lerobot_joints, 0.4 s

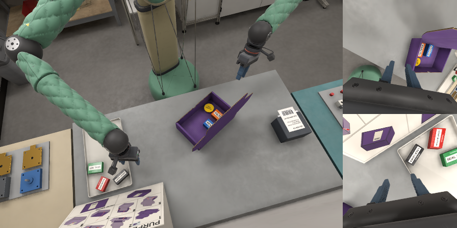R joints 53 71 -68 91 69 -71 56, 756 -642 954, 14 -10 -99, -57 -82 0, 58. L joints 71 39 -90 114 65 -63 88, 703 11 1010, 20 -34 -92, 15 -92 37, 30. Torso joints 852. Base. Camera 1020 -512 1802, -39 16 -91, 53 84 -8
{"right_j1.pos": 52.9, "right_j2.pos": 70.8, "right_j3.pos": -67.8, "right_j4.pos": 90.7, "right_j5.pos": 69.3, "right_j6.pos": -71.0, "right_j7.pos": 56.4, "right_grip.pos": 52, "left_j1.pos": 71.4, "left_j2.pos": 39.2, "left_j3.pos": -89.9, "left_j4.pos": 113.6, "left_j5.pos": 64.9, "left_j6.pos": -62.6, "left_j7.pos": 87.9, "left_grip.pos": 28, "t1.pos": 852.1, "forward.pos": 0.0, "left.pos": 0.0, "turn_left.pos": 0.0}

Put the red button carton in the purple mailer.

{"right_j1.pos": 51.9, "right_j2.pos": 72.0, "right_j3.pos": -66.8, "right_j4.pos": 80.3, "right_j5.pos": 72.2, "right_j6.pos": -69.1, "right_j7.pos": 56.6, "right_grip.pos": 52, "left_j1.pos": 71.4, "left_j2.pos": 39.2, "left_j3.pos": -89.9, "left_j4.pos": 113.6, "left_j5.pos": 64.9, "left_j6.pos": -62.6, "left_j7.pos": 87.9, "left_grip.pos": 28, "t1.pos": 851.5, "forward.pos": 0.0, "left.pos": 0.0, "turn_left.pos": 0.0}
